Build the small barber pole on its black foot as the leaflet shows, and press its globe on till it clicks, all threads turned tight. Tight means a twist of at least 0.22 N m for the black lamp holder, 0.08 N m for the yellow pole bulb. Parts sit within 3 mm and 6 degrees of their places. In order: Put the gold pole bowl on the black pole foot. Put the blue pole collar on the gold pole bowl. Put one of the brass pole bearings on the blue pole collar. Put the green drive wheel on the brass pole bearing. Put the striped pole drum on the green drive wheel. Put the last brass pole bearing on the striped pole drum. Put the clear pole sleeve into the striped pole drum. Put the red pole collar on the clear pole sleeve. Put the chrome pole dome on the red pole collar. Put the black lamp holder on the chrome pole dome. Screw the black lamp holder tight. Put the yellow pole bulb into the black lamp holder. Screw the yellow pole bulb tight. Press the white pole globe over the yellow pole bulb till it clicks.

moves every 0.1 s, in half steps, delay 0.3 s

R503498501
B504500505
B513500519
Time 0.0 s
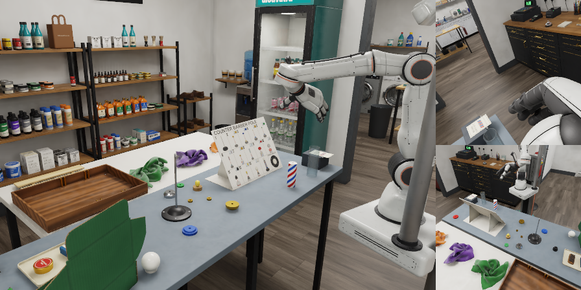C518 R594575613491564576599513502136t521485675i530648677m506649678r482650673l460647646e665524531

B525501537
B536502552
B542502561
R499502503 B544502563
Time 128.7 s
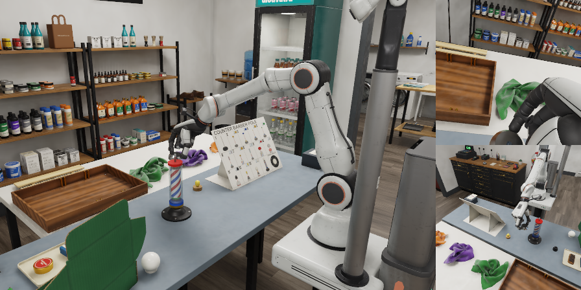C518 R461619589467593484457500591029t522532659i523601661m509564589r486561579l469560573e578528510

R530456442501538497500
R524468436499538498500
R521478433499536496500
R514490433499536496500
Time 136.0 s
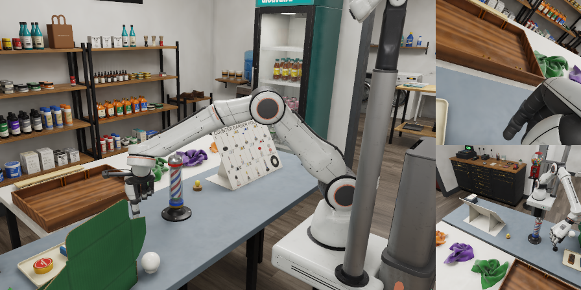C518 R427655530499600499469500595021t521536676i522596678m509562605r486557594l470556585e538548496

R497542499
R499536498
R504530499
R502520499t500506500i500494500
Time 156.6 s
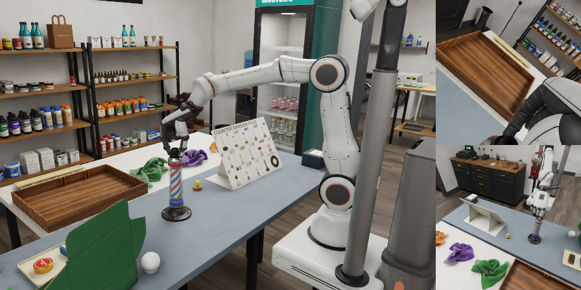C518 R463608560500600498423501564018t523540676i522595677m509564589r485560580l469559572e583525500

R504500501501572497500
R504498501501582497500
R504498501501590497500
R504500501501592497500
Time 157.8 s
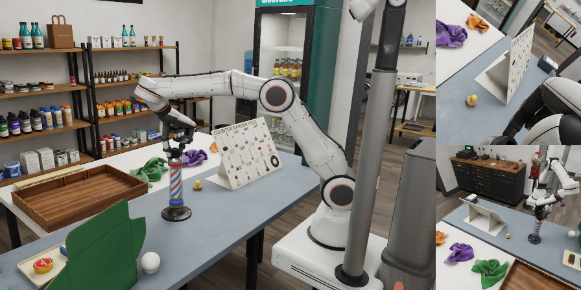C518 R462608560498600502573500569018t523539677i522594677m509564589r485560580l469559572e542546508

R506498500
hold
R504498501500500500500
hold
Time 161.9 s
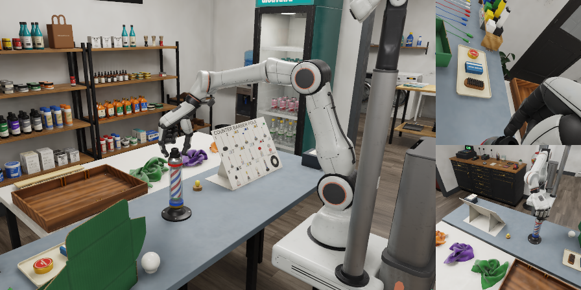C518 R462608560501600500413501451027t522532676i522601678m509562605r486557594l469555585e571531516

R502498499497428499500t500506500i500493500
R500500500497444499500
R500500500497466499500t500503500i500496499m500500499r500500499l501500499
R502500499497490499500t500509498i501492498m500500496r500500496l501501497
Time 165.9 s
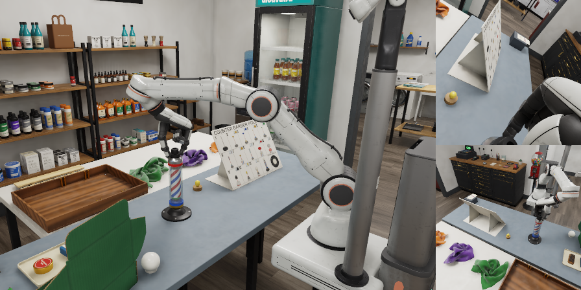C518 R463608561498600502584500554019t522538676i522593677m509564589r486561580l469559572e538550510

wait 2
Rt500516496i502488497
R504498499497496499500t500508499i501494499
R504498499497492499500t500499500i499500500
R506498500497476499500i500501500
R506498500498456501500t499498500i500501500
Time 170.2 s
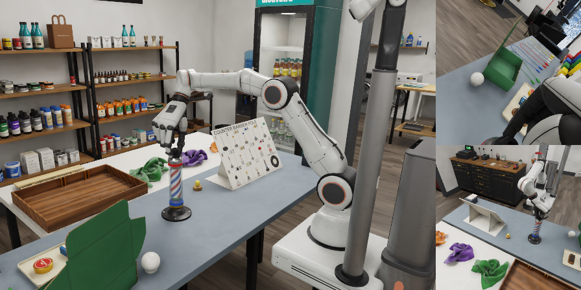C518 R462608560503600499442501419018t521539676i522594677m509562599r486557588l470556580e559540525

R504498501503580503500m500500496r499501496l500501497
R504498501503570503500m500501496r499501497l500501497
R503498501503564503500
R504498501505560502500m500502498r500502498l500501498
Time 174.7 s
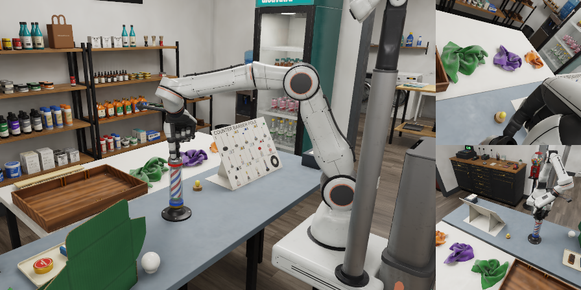C518 R463609561500600499485501599026t522534676i522597678m509564589r486561579l468560572e569529501

R502496499499430504500m500500505r500499506l501498504
R503494501499440504500i500501500m500500503r500501505l502497505
R503494501499448504500m500500503r500500503l501498504
R501496502499450504500l501500505
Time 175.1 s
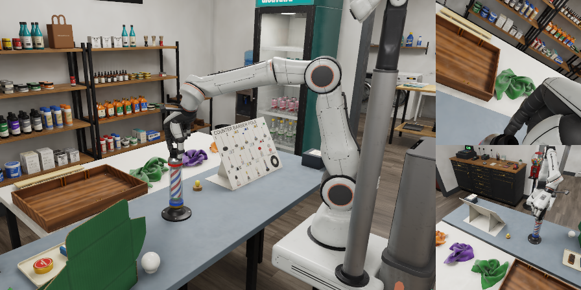C518 R463609560502600498439502579026t522533676i522600678m509561600r486558589l469557579e581526500

R501496502499448504500m500501503r500499502l500500502
R501494502499450504500r500499502l500501502
R501494502499450503500m499501502
R501496502499450503500r500499501
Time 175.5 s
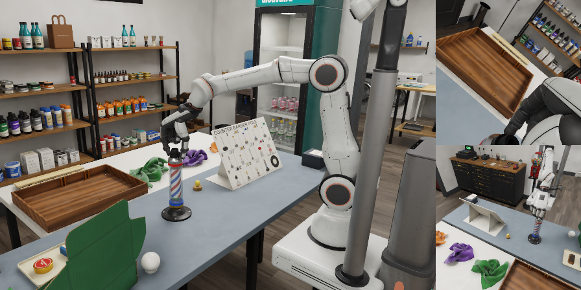C518 R463609560502600499414502550026t522533676i522601678m509561603r486558592l470555584e583525501

R501496502497448503500m500500501
R501494502498446505500
R501496502499442503500
R501496502499438503500
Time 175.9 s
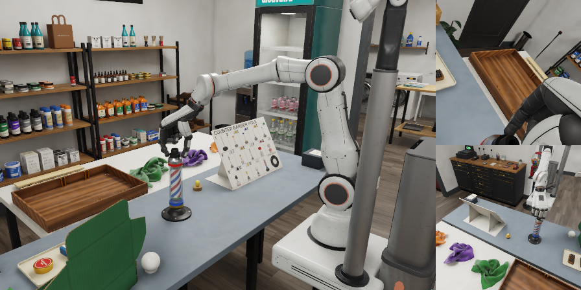C518 R463609560502600499401502515027t522533676i522601678m509562605r486557594l470556585e580526505

R499496503499430503500
R499496504498424501500
R501498502498418501500
R501498502496414501500
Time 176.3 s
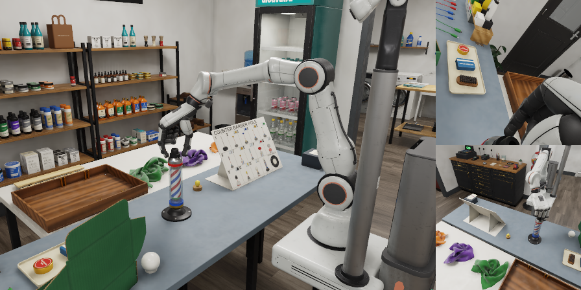C518 R463608560502600500405501469027t522533676i522601678m509562605r486557594l470556585e573530513

R500498500496416501500t500502500i500498500
R500498500497430499500t500508500i500492500
R500498500497448499500t500510500i500489500
R500498500497472499500t500503499i500497499m500500499r500500499l500500499
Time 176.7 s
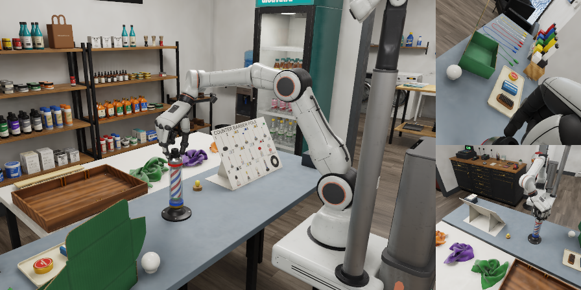C518 R463608560501600501446501416025t522534676i522600678m509562605r486557594l470556585e559541526

R500498500498496501500t500508498i501493498m500500496r500501496l501500496
R502498499500520500500t500515496i502487496m500499495r500500496
R503498501500544500500t500516496m500500495r500500496l501501496
R503498501500564500500t501517496i501486496m500500495r500500496l501501496
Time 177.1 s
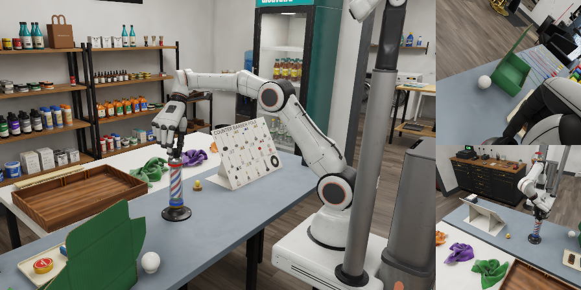C518 R462609560502600500458501409019t522538676i522594677m509562603r486558591l470556582e552547530

R503496501501578502500m500500496r500500496
R503496501501580504500m500500496r500501496l500501497
R503496501503582503500t503516496m500500496r500501496l500501497
R503498501503578503500m500500496r499501496l500501497
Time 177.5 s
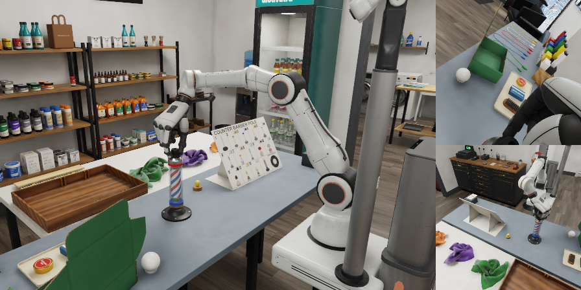C518 R463609560504600498420502440017t521539676i522594677m509561597r486557586l470557578e562537523

R503498501504570505500m500500496r499501496l500501497
R503496503503564503500
R503496501505562502500m500502498r500502498l500501498
R503498501504556501500
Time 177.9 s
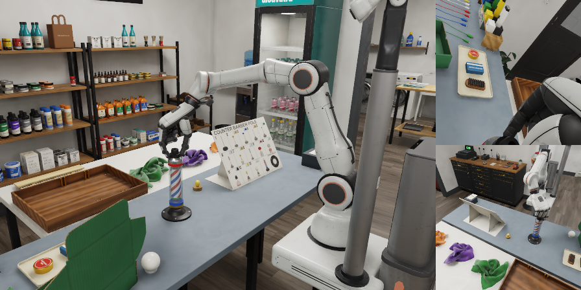C518 R462609560502600497401502485017t521539676i521594677m509562592r486558582l469558574e575529511

R504498501504552501500
R505498502503550501500
R505498502503550501500
R504498501502550499500
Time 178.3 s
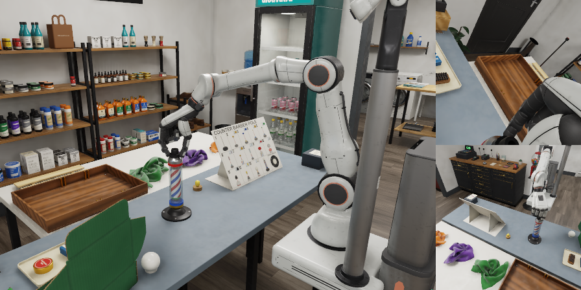C518 R462609560501600498405501532018t522540676i521595677m509563590r486560580l469559572e582526504

R504498501502548499500
R504498501502550499500t499515496i502484496m500501499r499501499
R504498501501550497500
R504498501501558497500
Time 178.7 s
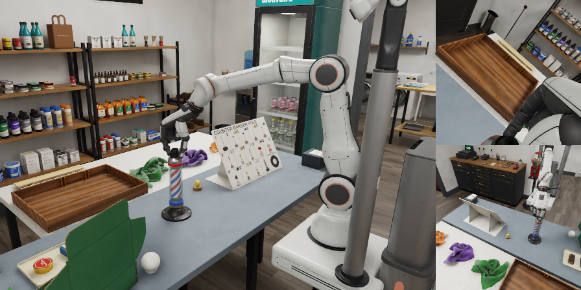C518 R462609560499600498420501561018t523540676i521595677m509563590r486560580l469559572e584525501

R505498502502566499500
R507498502502574499500
R507498502501584497500
R507498502501590496500
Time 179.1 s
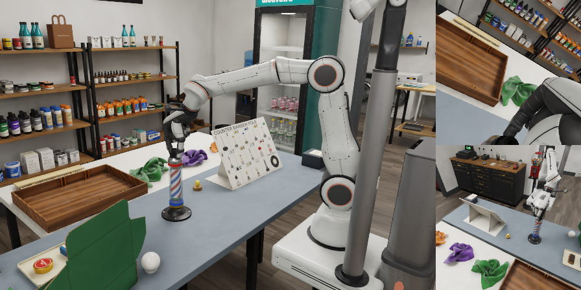C518 R462609560498600498453501588018t522540676i521595677m509564589r485561579l469559572e580526500

R506498500501590496500
R506498500499588498500
R506498500499582498500
R506498498499576496500
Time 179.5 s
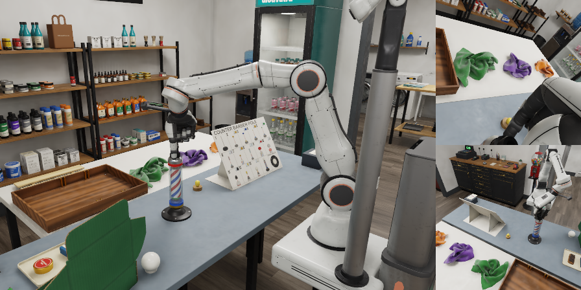C518 R462608561497600500517500599019t523539676i521594677m509564589r485561579l469559572e564531502

R504498499499572496500
R506498500497562497500
R506498500497552499500
R506500498497530499500
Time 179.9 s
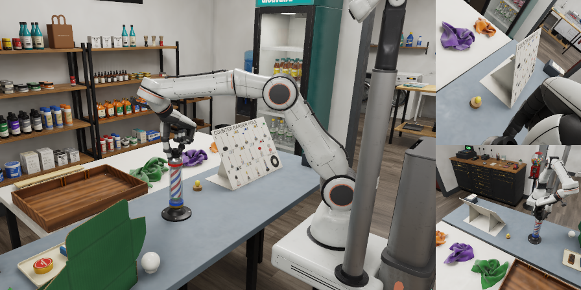C518 R462609561498600502573500569019t522538676i521593677m509564589r485561579l469559572e546543506

R506500498497510499500
R506498498
hold
R504498501500500500500
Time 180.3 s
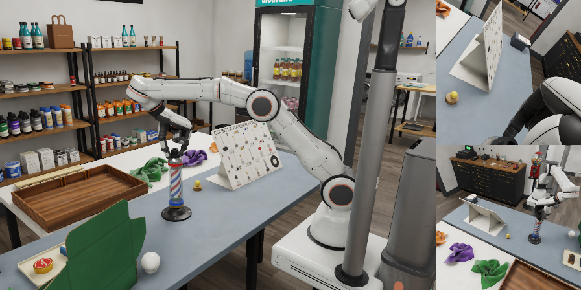C518 R462609561498600502584501554019t522538676i521593677m509564589r485561579l469559572e538550510

hold
R504498499
hold
Rt500515497i502489498
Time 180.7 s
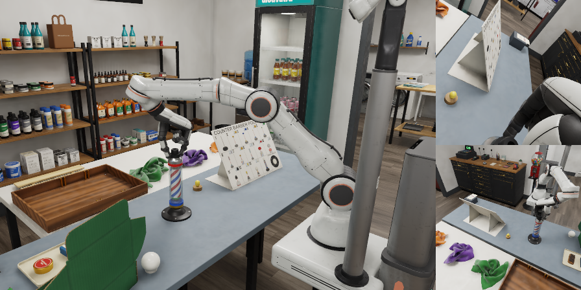C518 R462609561498600502585500553019t521538676i521593677m509564589r485561579l469559572e538550510

R506498498498498501500t500506499i501495499
R506498498497494499500t500499500i500500499
R506498498497478499500i500501500
R506498498500460500500t499499500i499502500
R506498498500444500500t499498500i500502500
R504498501500430500500r501500500l499500500
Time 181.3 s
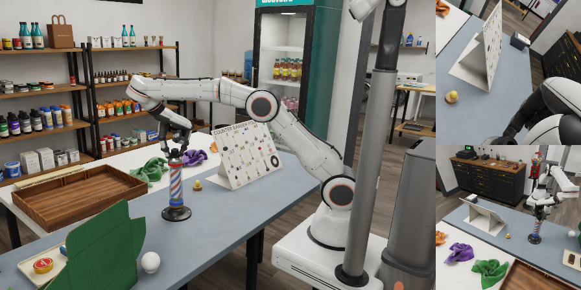C518 R462609561499600501583500556021t522537676i522595677m509564589r485561579l469559572e540549509

R503498501501422502500
R503496501499418504500t500499500m500499505r500499502l500498503
R504496499499414503500t500499500i500501501r500498503l501498503
R504496499501410502500i500502501m500499508r500498508l501500504
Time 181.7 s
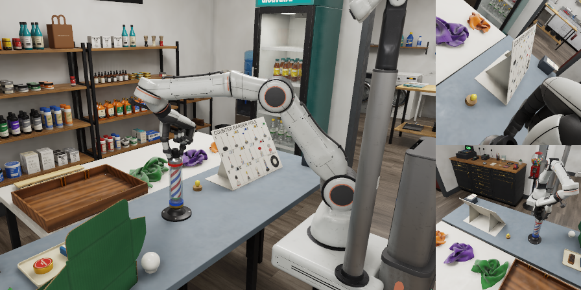C518 R463609561500600500544500590025t521535676i521597677m509564589r486560579l468559572e554537504

R502496499499406504500t500499500m499499508l501500505
R504496499499414504500i500501500m499502505l501499504
R504496501500424506500i500501500m500500503r500500503l501500504
R504496499499430504500m500500503r500500503l500500502
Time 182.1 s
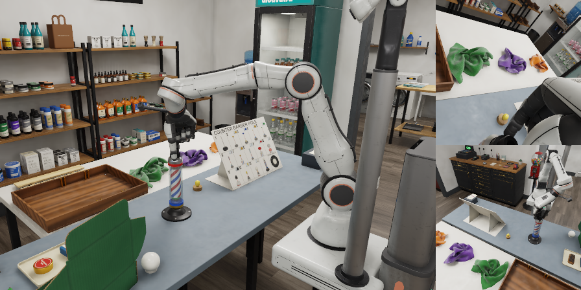C518 R463609561501600499488501599025t521534676i521599678m509563597r486558585l468558576e572528501

R503496501499438504500m500500503r500500503l500500502
R503496501499446504500m500500503r499500503l500499502
R503498501499450504500
R503496501499450504500m500499502r500499502l501499501
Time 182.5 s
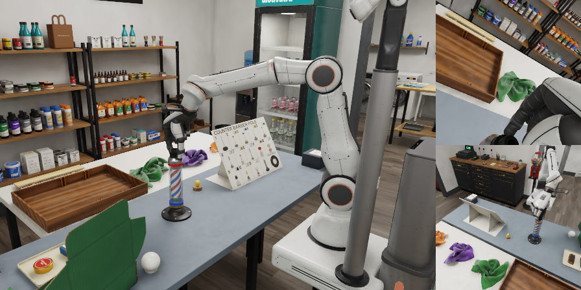C518 R463609560501600499436502577027t521533676i522600678m509563602r486558590l469557581e582525500

R503496501499450503500m500499502l501499501
R503496501499450503500l501499501
R501498502499450503500r500500501l501499501
R501498502499450503500
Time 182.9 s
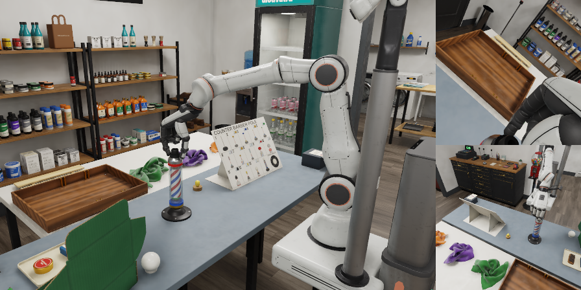C518 R463609560501600499413501549026t521533676i522600678m509562604r486557593l469556583e583525502

R501498502497446503500
R503498501496442501500
R503498501498440501500
R502498499498434501500
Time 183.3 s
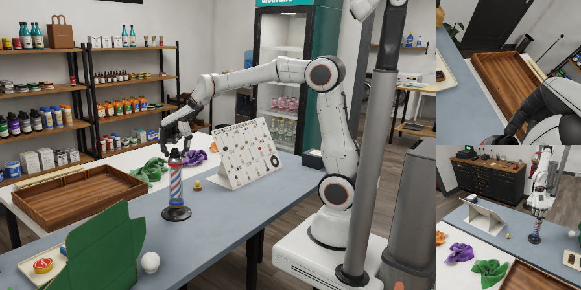C518 R462609560501600499400501507026t521533676i522600678m509561605r486557594l470555584e579527507

R502498499498426501500
R500498500498418501500
R501498502498414501500
R503500501496416499500t500501500i499498500
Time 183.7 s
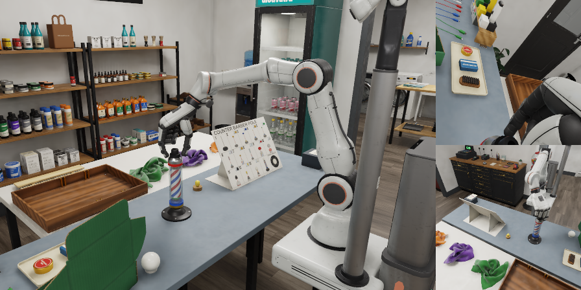C518 R462609560502600500406501466026t521533676i522600678m509561605r486557594l470555584e571531516

R504500499497428497500t500507500i499492500
R501500497497444497500t500501500i500499500
R501498497497468499500t501506499i501494499m500500499r500500498l500501499
Rt501512497i502488497m500500496r500500496l501501497
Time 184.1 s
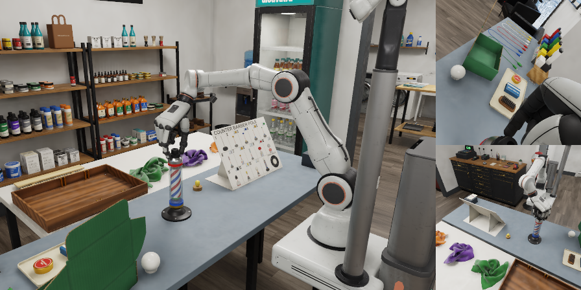C518 R462608561501600501444501417025t521534676i521599678m509561605r486557594l470555584e556543527

R504498499499516498500t501518496i502483496m500499495r500500496l501501496
R502498499499540498500i502485496m500500495r500500496l501501496
R504498501500564500500m500500495r500500496l501501496
R504498501501578502500m500500495r500500496l500501497
